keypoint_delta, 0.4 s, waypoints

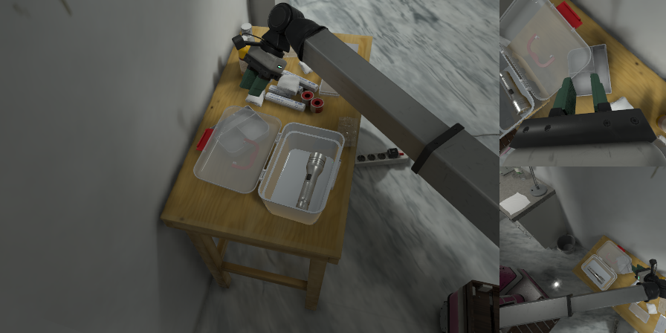R -65 692 702, -54 71 -45, -62 3 79, 27. Camera 845, -8 83 55, 100 10 0

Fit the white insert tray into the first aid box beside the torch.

R493537510499507511500504512
